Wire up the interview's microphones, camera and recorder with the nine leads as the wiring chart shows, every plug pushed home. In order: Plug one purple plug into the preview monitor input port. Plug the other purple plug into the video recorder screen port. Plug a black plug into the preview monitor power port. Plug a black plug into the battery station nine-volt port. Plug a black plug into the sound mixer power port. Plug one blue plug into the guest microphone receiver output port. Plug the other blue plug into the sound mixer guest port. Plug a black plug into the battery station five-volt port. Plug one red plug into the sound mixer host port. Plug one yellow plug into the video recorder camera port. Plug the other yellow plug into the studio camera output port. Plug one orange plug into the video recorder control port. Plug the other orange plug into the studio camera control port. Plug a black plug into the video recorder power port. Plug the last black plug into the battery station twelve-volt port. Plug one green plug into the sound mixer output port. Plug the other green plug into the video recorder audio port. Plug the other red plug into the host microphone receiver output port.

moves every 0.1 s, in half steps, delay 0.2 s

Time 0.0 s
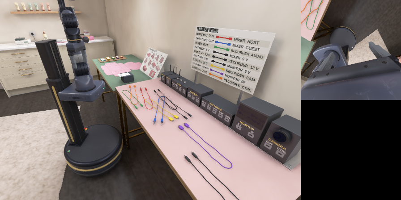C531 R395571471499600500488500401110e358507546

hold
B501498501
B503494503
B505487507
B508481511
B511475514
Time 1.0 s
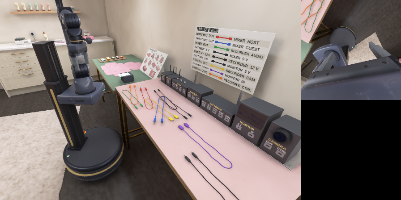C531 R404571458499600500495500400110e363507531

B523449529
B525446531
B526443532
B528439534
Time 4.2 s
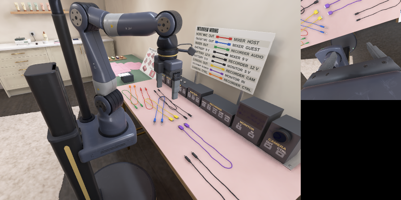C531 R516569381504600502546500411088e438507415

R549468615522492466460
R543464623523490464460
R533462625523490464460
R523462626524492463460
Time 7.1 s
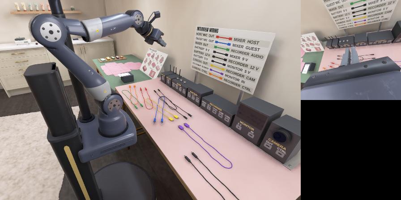C531 R521545468561561550564500423015e420513390

R531536496462494544500
R531536496459494544500
R530536493460494543500
R529534492461494541500
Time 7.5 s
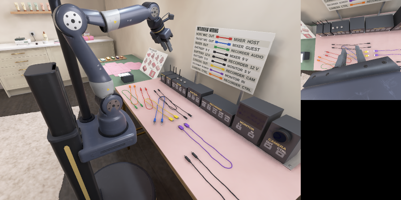C531 R527552468536588532566500425030e439507405

R529532492461494541500
R528528494462496539500
R523524494468496533500
R521520495477496524500
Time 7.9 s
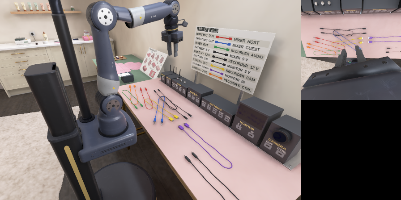C531 R533559466505600505570500428030e462508420

R520516497485498517500
R513510496492500507500
hold
hold
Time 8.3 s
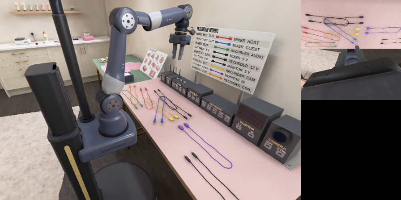C531 R538563466489599489571501430030e474511427

hold
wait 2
R496498498
R496496498
hold
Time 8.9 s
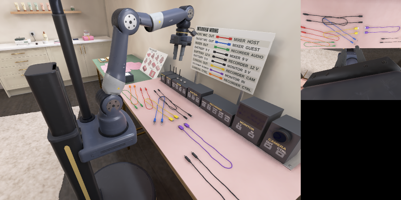C531 R538563466489599489571500429030e474511427

hold
R499500497
hold
R502508492500498500505
R506526483501496498500
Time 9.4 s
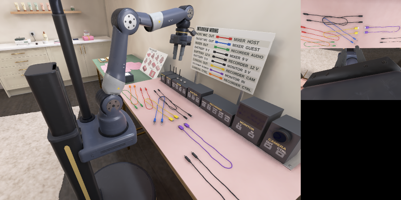C531 R538563465489599489571500429030e474511427

R512548472505488496500
R516568463511472492500
R520582456515460488500
R523590451520452488500
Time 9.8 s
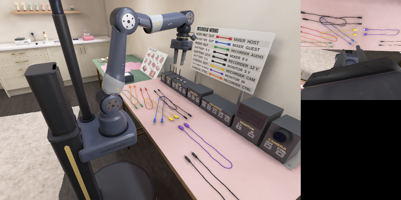C531 R540573460493599492578500438035e472510424

R525592450522448489500
R525594450523448489500
R523594451522448491500
R521596450523446494500
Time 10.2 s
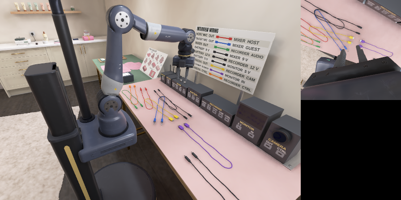C531 R546593450501600507596501471035e470509419

R520596452524446497500
R518596451525446499500
R517594450524446501500
R517594450523448503500
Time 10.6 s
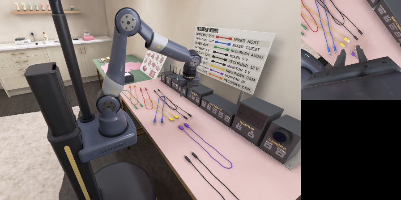C531 R550615440496597525599501511035e482513415

R516592452520452506500
R513582457515462505500
R510568463510476503500
R508548471504490502500
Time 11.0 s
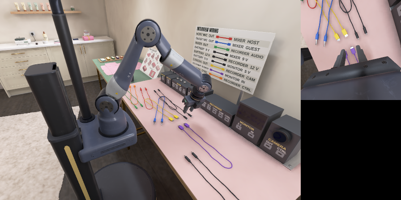C531 R553634430482591536590501544035e502524410

R505528482
hold
hold
hold
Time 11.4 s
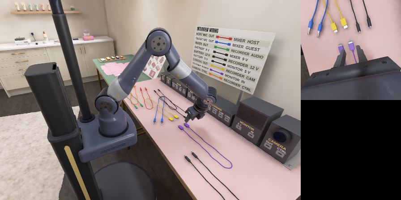C531 R555642425479591537588501548035e508529407

hold
R495518506
R491536513
R492546512
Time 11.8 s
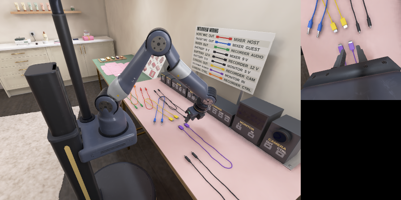C531 R554643426479591537588500548035e508529408

R495542504501498498500
R497532501
R497520501500500500500
R498510499
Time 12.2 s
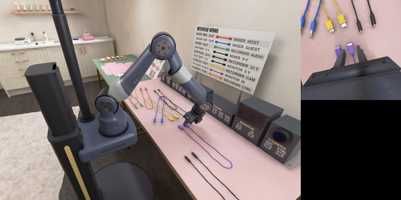C531 R553652428479591537587500549035e513533408

R500506500
hold
hold
R500502500500500500465
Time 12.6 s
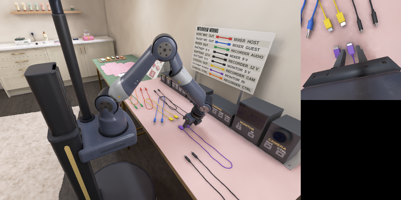C531 R553653428479591537587500549035e514534408

R500498500
hold
hold
hold
R498498499
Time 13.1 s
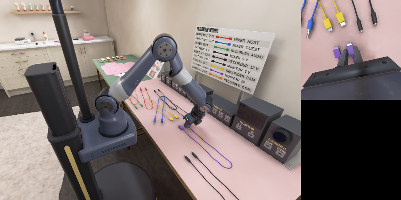C531 R553653428479591537587500549019e514534408

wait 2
R501478498
R505454496500502500500
R516434486500514500500
R531428475500528500500
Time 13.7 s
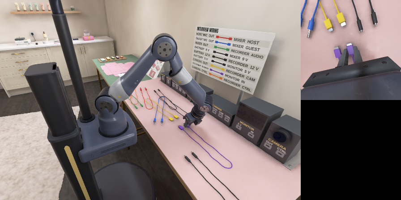C531 R554650428479591537587500549019e511532408

R549440462500542500500
R563458451500554500500
R568476447500560500500
R572486442498562499500
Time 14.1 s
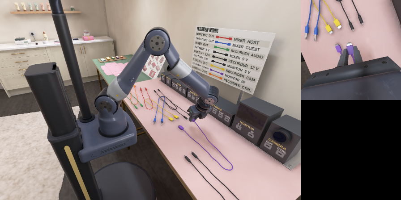C531 R562637421489591541597500526019e506528403

R572494442498560499500
R571498440500560500500
R571500440500560500500
R571500440498560499500
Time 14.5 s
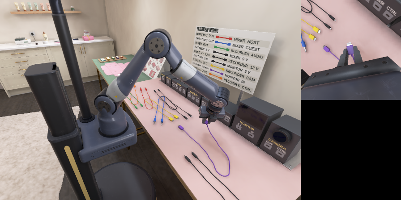C531 R578634409508591541598501480019e508530398

R570502442498560499500
R572504442498562499500
R576508447498562499500
R579514460498558499500
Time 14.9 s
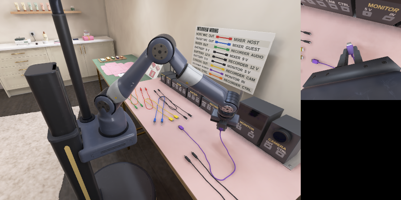C531 R594635396524591533579501439019e512535394

R583524477500546500500
R580530494501532498500
R562530507499516497500
R542522515
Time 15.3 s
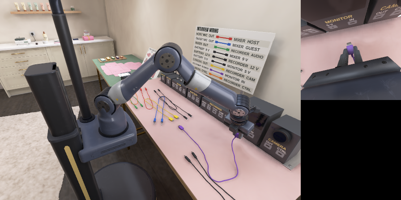C531 R611639388534591521550501414019e521545393

R520510510
R504502505500500500500
hold
R497498501
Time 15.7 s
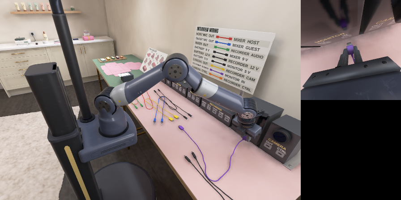C531 R619643390536591519546500411019e525551394

hold
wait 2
R497496501
hold
R497498501
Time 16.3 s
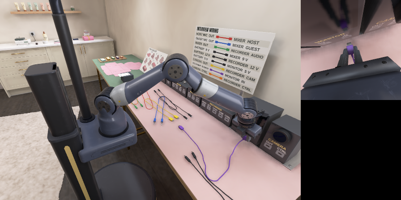C531 R619643390536591519546500411019e525551394

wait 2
R503498504
R510496507
R512496508
R512498508
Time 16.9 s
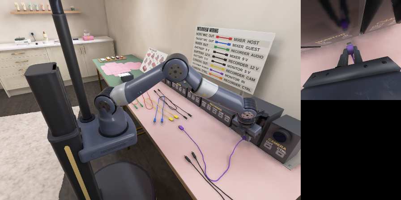C531 R620643390536591519546500411019e525552395

R512498508
R513498509
R514498507
R513500509
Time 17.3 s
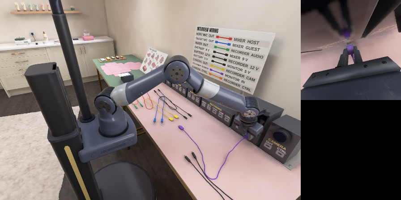C531 R623643392536591519546500411019e527554396

R513500509
R512500508
R510500507
R506500505
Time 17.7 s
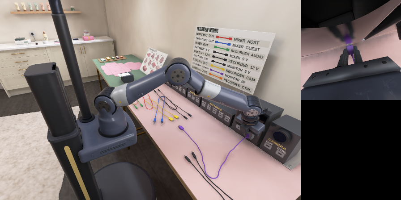C531 R625643393535592518546500411019e528556396

hold
hold
R499500502
R494498499
R492498498
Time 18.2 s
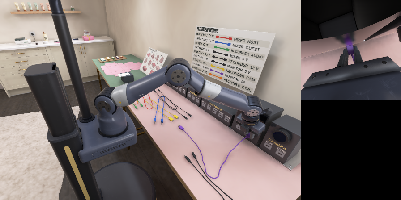C531 R625643393536592518546500411019e528556396

hold
R494498499
hold
R497498501500500500500
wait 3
